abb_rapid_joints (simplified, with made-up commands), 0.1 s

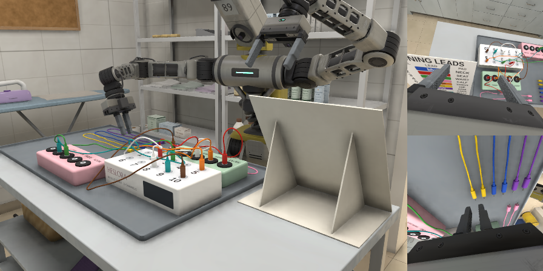R joints 92 66 -93 94 -70 76 123, 465 -288 83, 5 39 -92, -99 13 0, 17. L joints 123 62 -87 99 -85 84 25, 503 282 339, 60 -16 -79, -26 -97 0, 110. Torso joints 372. Base. Camera 1294 659 388, -78 -57 -26, -58 81 -2
T_ROB_R: MoveAbsJ [91.9,65.8,-92.7,93.7,-69.8,75.9,123.0], v10, fine, tool0;
T_ROB_R: g_MoveTo 16.8;
T_ROB_L: MoveAbsJ [122.5,61.5,-87.1,99.0,-85.1,83.8,25.2], v10, fine, tool0;
T_ROB_L: g_MoveTo 110.0;
Set_torso [372.0];
Set_base [0.0,0.0,0.0];

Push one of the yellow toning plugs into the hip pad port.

T_ROB_R: MoveAbsJ [84.1,68.5,-91.6,91.1,-62.6,67.7,112.7], v400, fine, tool0;
Set_base [0.0,0.1,0.0];
